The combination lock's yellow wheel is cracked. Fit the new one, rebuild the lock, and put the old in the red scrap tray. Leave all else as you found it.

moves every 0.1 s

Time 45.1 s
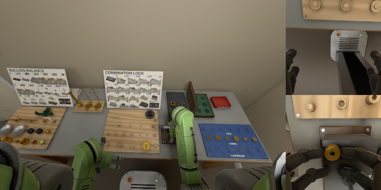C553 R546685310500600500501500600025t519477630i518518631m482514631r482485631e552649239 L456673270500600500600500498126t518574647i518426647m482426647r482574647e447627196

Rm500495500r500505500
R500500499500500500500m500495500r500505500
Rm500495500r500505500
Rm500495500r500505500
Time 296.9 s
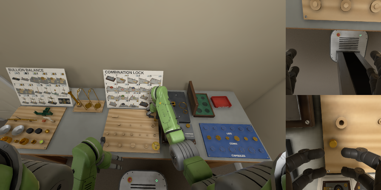C553 R524690347500600500400500503025t518479631i518520630m482521631r482480631e543633273 L456672270500600500600500498126t518574647i518426647m482426647r482574647e448634198

hold
R501502500
R501506501
R501514500
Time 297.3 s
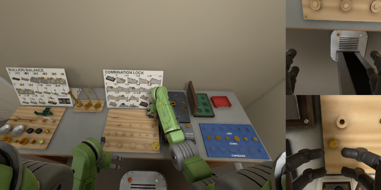C553 R524692348500600500400500503025t518479631i518520630m482521631r482480631e544634273 L456672270500600500600500498126t518574647i518426647m482426647r482574647e448634198

R500521499
R500520499
R500515499t500503500i500497500m500497500r500503500
R500508499t500506500i500495500m500495500r500505500
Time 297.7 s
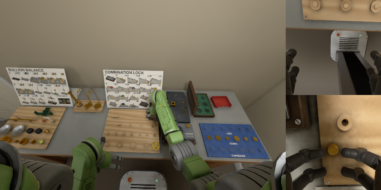C553 R524700348500600500400500503024t518480631i518520630m482520631r482480631e544636273 L456672270500600500600500498126t518574647i518426647m482426647r482574647e448634198

R500503499m500495500r500505500
Rt500504500i500495500m500495500r500505500
Ri500495500m500495500r500505500
R501500499t500503500i500495500m500495500r500505500
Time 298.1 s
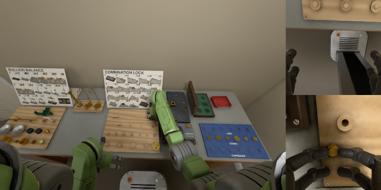C553 R524700348500600500400500503013t518486631i518514631m482513631r482487631e544636273 L456672270500600500600500498126t518574647i518426647m482426647r482574647e448634198

Rt500498500i500500499m500495500r500505500
Ri500500499m500495500r500505500
Rm500495500r500505500
Rm500495500r500505500
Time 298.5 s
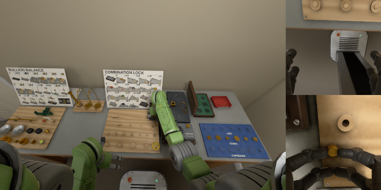C553 R524701347500600500400500503014t518484631i518514630m482507631r482493631e544636273 L456672270500600500600500498126t518574647i518426647m482426647r482574647e448634198

Rt500505498i500494498m500495497r500505497
Rt500506498m500495496r500505496
Rt500506498i500494498
Ri500493497r500505497
Ri500492496m500495497
R500499500t500506497i500491495m500494497r500506496
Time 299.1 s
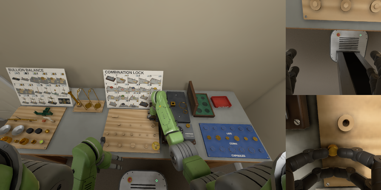C553 R524701348500600500400500503012t518486631i518514631m482506630r482494630e544636273 L456672270500600500600500498126t518574647i518426647m482426647r482574647e448634198

R500497499
R501492498t500507497i500489495m500493496r500508496
R506481494t500507496i500488494m500492495r500508495
R513470489t500508496m500491495r500509495
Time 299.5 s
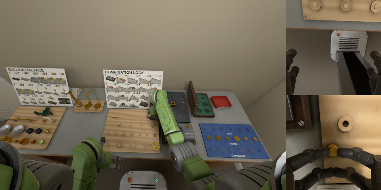C553 R525696347500600500400500503012t518486631i518513631m482506630r482494630e544636271 L456672270500600500600500498126t518574647i518426647m482426647r482574647e448634198

R522464482t500508495i500487492m500490494r500510494e509491483 Le500501500
R529463476
R534465472t500510494i500485491m500489493r500511493
R536468470m500488493r500512492
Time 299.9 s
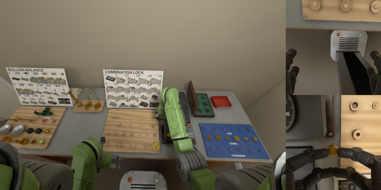C553 R537681338499600501400499503012t518486631i518513631m482506630r482494630e549632262 L456671270500600500600500498126t518574647i518426647m482426647r482574647e448634198

R538473469i500484490m500487492r500513491
R538478469t501511493i500483489m500487491r500514491
R535487472
R528496477t500512492i500482488m500486490r500515490
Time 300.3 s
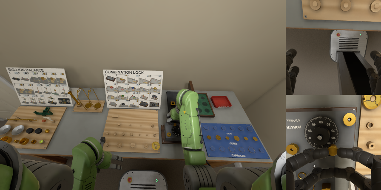C553 R552672325499600501400499503012t519486631i518513631m482505629r482495629e552629250 L456671270500600500600500498126t518574647i518426647m482426647r482574647e448634198

R517503486
R506505495t500513491i500480487m500485489r500516489
R501504499
R500502500t501514491i500479486m500483489r500517488
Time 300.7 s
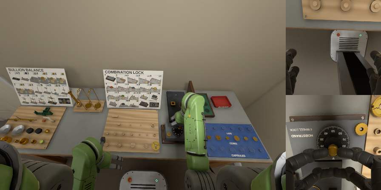C553 R557673322500600500400500503012t518486631i518513631m482505629r482495629e552629247 L456671270500600500600500498126t518574647i518426647m482426647r482574647e448634198

hold
hold
R500501500
R499502500
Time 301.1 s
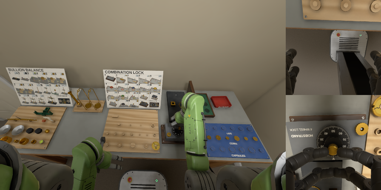C553 R557673322500600500400500503012t520486631i518513631m482505629r482495629e552629247 L456671270500600500600500498126t518574647i518426647m482426647r482574647e448634198

R499504500
R500506500
hold
hold
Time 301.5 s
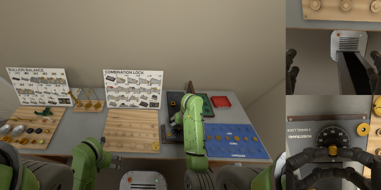C553 R557675322500600500400500503012t520486631i518513631m482505629r482495629e552630247 L456671270500600500600500498126t518574647i518426647m482426647r482574647e448634198

hold
R500502500t499517488i501475482m500480485r500521484
R500505500t499519486i501472478m500477481r500524480
R500506500t499521485i501470477m500475480r500526479
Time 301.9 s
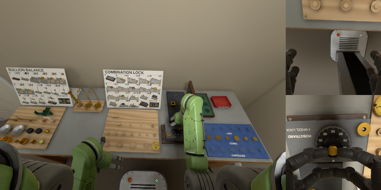C553 R557676322500600500400500503012t519486631i518514631m482505629r482495629e552631248 L456671270500600500600500498126t518574647i518426647m482426647r482574647e448634198

R500508499i501470477
R500508499t499522485i501469476m500474479r500526478
R500509499t500522485i501468475m500473478r500527477
hold
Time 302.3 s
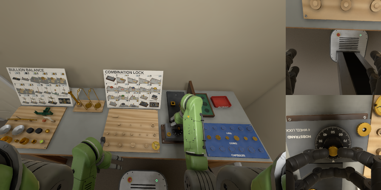C553 R557676323500600500400500503012t518486631i518514631m482505629r482495630e552631248 L456672271500600500600500498126t518574647i518426647m482426647r482574647e448634199

Rt500523484m500472476r500528475
hold
Rt500524483i500467474m500471475r500529474
Ri500466473m500471474r500529473
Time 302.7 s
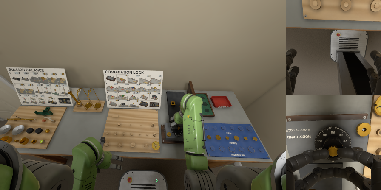C553 R557676323500600500400500503012t518486630i518514630m482505629r482495630e552631248 L456671271500600500600500498126t518574647i518426647m482426647r482574647e448634199

hold
R500504499
R500499499
R500496499
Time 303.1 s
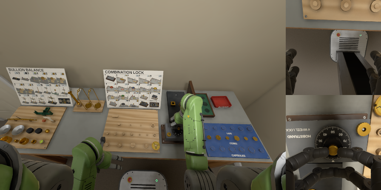C553 R557676322500600500400500503012t520486631i518514631m482505629r482495630e552631248 L456671270500600500600500498126t518574647i518426647m482426647r482574647e448634198

R500494499t498524481i500466471m500471473r500530472
R500494499
hold
hold
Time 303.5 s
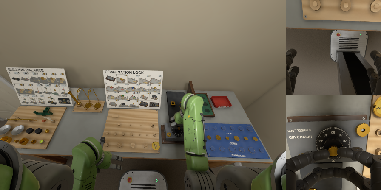C553 R556675322500600500400500503012t515487632i518514632m482505629r482495630e552630247 L456671270500600500600500498126t518574647i518426647m482426647r482574647e447634198

Rt504524479i500466469
hold
R500499501
R500502502t504520484i499471478m500476481r500524481
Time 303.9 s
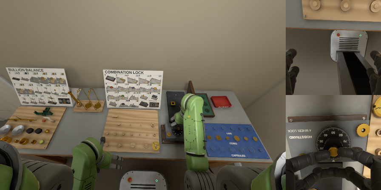C553 R557675322500600500400500503010t515488632i518514632m482505629r482495630e552630247 L456671270500600500600500498126t518574647i518426647m482426647r482574647e447634198

R500503501t501507497i500488494m500490495r500510495
Rt499499500i500500501m500499500r500501500
Rt498498500i500501500m500501500r500499500
Rt499498500i500503500m500501499r500499499
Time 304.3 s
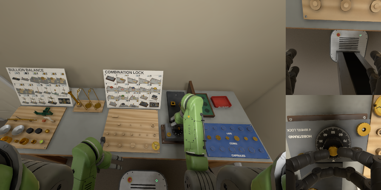C553 R557676322500600500400500503011t515487633i518514633m482506631r482493631e552631247 L456671270500600500600500498126t518574647i518426647m482426647r482574647e448634198

Rt500497500i500504500m500502499r500498499
R500501500t501495499i500506499m500507499r500493499
Rt502492498i500509498m500513500r500487500
Rt502495499i500506499m500512501
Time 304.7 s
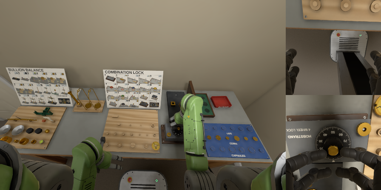C553 R557676322500600500400500503024t516481631i518520632m482513630r482487630e552631247 L456671270500600500600500498126t518574647i518426647m482426647r482574647e448634198

Rt502498499i500501499
hold
R500498499
R500495500r500499500
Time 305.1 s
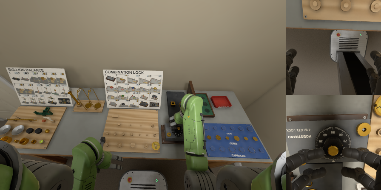C553 R557676322500600500400500503027t518479631i518522631m482520631r482480630e552631247 L456671270500600500600500498126t518574647i518426647m482426647r482574647e448634198

R495491497500495500500t500496500i500503500m500504500r500495500
R486488490500486500500t500490501i500509500m500510500r500490500
R476489483500475500500t500490501i500509500m500510500r500490500
R467496477500466500500
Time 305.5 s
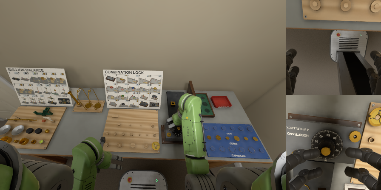C553 R551672318500600500402500483042t518470631i518528631m482528631r482471631e552628243 L456671270500600500600500498126t518574647i518426647m482426647r482574647e448634198

R463503474500461500500
R462509473500460500500t500500499
R463513474499459500500e507498480
R463517475499459501500e509499484
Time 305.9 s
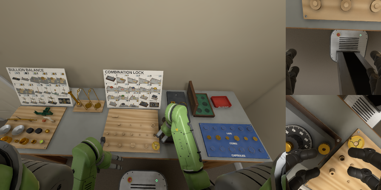C553 R535675307501600500429501430047t518468631i518531631m482531631r482468631e554627234 L456672270500600500600500498126t518574647i518426647m482426647r482574647e448634199

R467521478499460501500e509502488
R475528482500460501500e508505491
R483530488500462501500
R490525493500469501500
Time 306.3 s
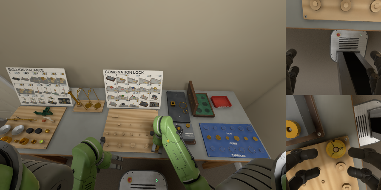C553 R524685299501600500480500402047t518468630i518531631m482531631r482468631e557629231 L456671270500600500600500498126t518574647i518426647m482426647r482574647e448634199

R495517497500479501500
R499508499500490501500
hold
hold
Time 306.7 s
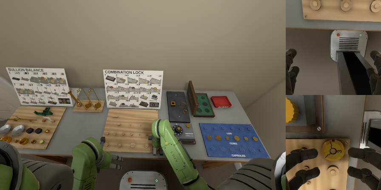C553 R522690298500600500500500400047t518468630i518531631m482531631r482468631e558629230 L456671270500600500600500498126t518574647i518426647m482426647r482574647e448634198

hold
R500503500500502500500
R500507500500504500500
R500514500
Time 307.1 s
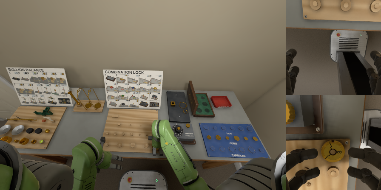C553 R522691298500600500497500400047t518468630i518531631m482531631r482468631e558630230 L456671270500600500600500498126t518574647i518426647m482426647r482574647e448634198

R500521500
R501521500500501500500
R500515500t500502500i500497500m500497500r500503500
R500508500t500507500i500495500m500495500r500505500
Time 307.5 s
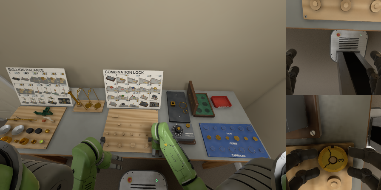C553 R522699298500600500495500400046t518469630i518531631m482531631r482469631e557633230 L456671270500600500600500498126t518574647i518426647m482426647r482574647e448634198

R500503500i500495500m500495500r500505500
Rt500505500i500495500m500495500r500505500
Rt500498500i500499500m500499500r500505500
Rt500500499i500497499m500497499r500502499
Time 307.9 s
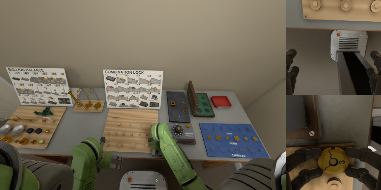C553 R522700298500600500495500400037t518474631i518526631m482527631r482474631e557633230 L456671270500600500600500498126t518574647i518426647m482426647r482574647e448634198

R500501500t500502498i500494497m500494497r500505497
hold
Ri500495498r500505498
Rm500495499
hold
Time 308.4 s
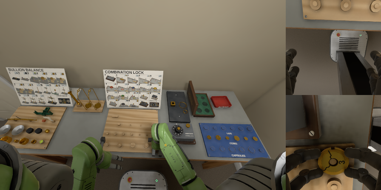C553 R522700298500600500495500400036t518473630i518525630m482526630r482474630e557633230 L456671270500600500600500498126t518574647i518426647m482426647r482574647e448634198

Re500505499
Re500508499
R500495500
R501488500t500504499i500494498m500494498r500506498
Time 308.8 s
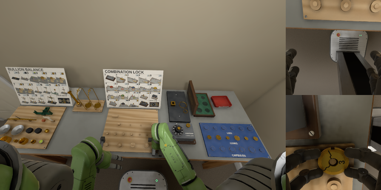C553 R522699298500600500496500400036t518473630i518525630m482526630r482474630e558634230 L456670270500600500600500498126t518574647i518426647m482426647r482574647e448634199

R502476501500503500500t500503500i500496499m500495499r500505499
R504465503500507500500t500503499
R509459510500512500500i500495498m500495498r500506498
R516457518500515500500t500504498i500494498m500494498r500507497
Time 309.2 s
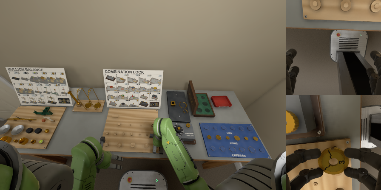C553 R524688299500600500489500401036t518473630i518525630m482526630r482474630e557630230 L456671270500600500600500498126t518574647i518426647m482426647r482574647e448634199

R524461525499517500500t500505498i500493498m500493498r500508497
R531469529499517499500
R538477529499517499500
R544483527500517499500i500493497r500507497
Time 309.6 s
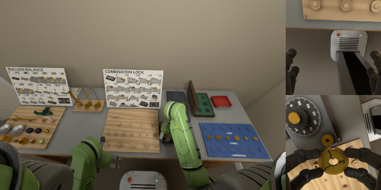C553 R537672311499600500462500408036t518473630i518525630m482526630r482475630e552626238 L456671270500600500600500498126t518574647i518426647m482426647r482574647e448634199

R548489524500517499500
R550492521500517499500
R551496517500516499500
R553499514500516499500
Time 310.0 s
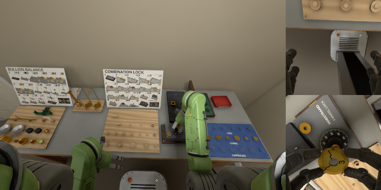C553 R555668320499600500442499418036t518473630i518525630m482526630r482475630e552624247 L456670270500600500600500498126t518574647i518426647m482426647r482574647e448634199

R554501511501517499500
R554502509501517499500
R553503509500517499500
R553503510500517499500
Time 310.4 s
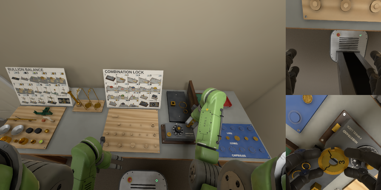C553 R581669325499600500422499437036t518473630i518525630m482526630r482475630e556624255 L456670270500600500600500498126t518574647i518426647m482426647r482574647e448634198

R554504510500517499500e518496522
R553505510500517498500
R552506513501517498500
R551506516501517499500
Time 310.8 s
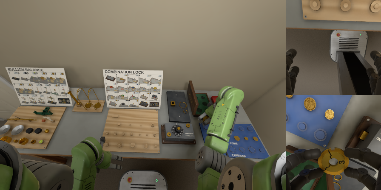C553 R600671329499600499410499456036t518473630i518525630m482525630r482475630e566623265 L456671270500600500600500498126t518574647i518426647m482426647r482574647e448634198

R549504522501517499500
R546504528500517499500
R538503536501516499500
R531501541501516498500
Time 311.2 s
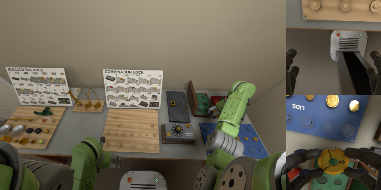C553 R622674342498600499402498482036t518473630i518525630m482525630r482475630e579620280 L456671270500600500600500498126t518574647i518426647m482426647r482574647e447634198

R521500537501515498500
R511499528501512498500
R504498515502507499500
hold
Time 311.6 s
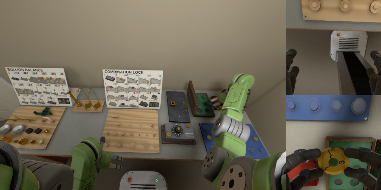C553 R629674354499600499400499499036t518473630i518525630m482526630r482475630e585614290 L456671270500600500600500498126t518574647i518426647m482426647r482574647e447634198

Rt500504498i500495498m500494498r500506498
R499499499t500503499i500496499m500496499r500504499
hold
Rt500503498r500504498 B504495500
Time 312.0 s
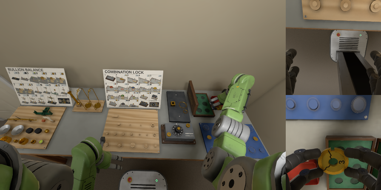C553 R629674354500600500400500499036t518473630i518525630m482526630r482475631e585614291 L456671270500600500600500498126t518574647i518426647m482426647r482574647e447634198

Rr500505498 B513486500
B523475500
B531466501
B537460501
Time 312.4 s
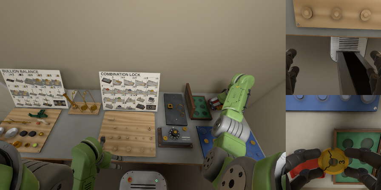C553 R630673355500600501400500499036t518473630i518525630m482526631r482475630e588614293 L457671271501600500600500498126t518574647i518426647m482426647r482574647e449634200

B539458501
B537460500
B531466500
B522475500
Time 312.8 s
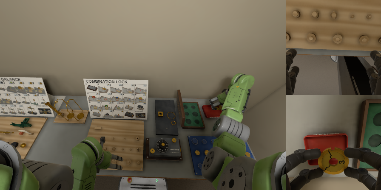C554 R628676354499600500400499499036t518473630i518525630m482526631r482475630e583614288 L455671269499600499600501498126t518574647i518426647m482426647r482574647e445634196

B512487501
hold
hold
hold
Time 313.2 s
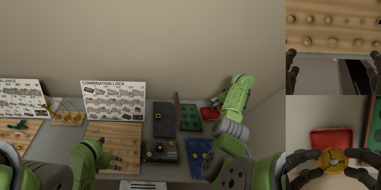C553 R628674354500600501400500499036t518473630i518525630m482526631r482475630e584615290 L455671269500600500600500498126t518574647i518426647m482426647r482574647e448634197

hold
hold
hold
hold
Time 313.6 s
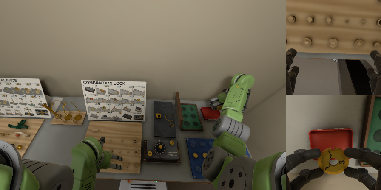C553 R629674355500600500400500499036t518473630i518525630m482526631r482475630e586614291 L456671270500600500600500498126t518574647i518426647m482426647r482574647e447634198

hold
hold
hold
R500503501
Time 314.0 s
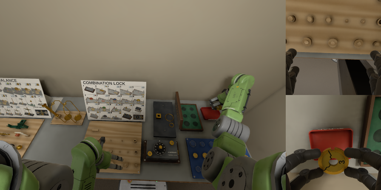C553 R629674354500600500400500499036t518473630i518525630m482526631r482475630e585614291 L456671270500600500600500498126t518574647i518426647m482426647r482574647e448634198

R501510503500499500500
R502522504500498500500
R502533503500498499500m500495498
R500538501
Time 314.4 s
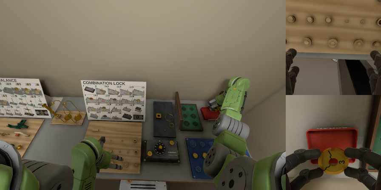C553 R629682356500600500400500497036t518473630i518525630m482526631r482475630e586615292 L456671270500600500600500498126t518574647i518426647m482426647r482574647e447634198

R499537500t500504499i500494498m500494498r500506498
R499532499t500505498m500493497r500507497
R499526499i500493497m500492497
R499520499
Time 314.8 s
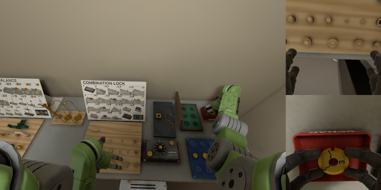C553 R630698356500600499400500497036t518474630i518525630m482526630r482475630e588617294 L456671270500600500600500498126t518574647i518426647m482426647r482574647e447634198

R499514499
R499507499
Rt500504498i500495498m500494497r500506498
Rt500503499i500496499m500495499r500504499
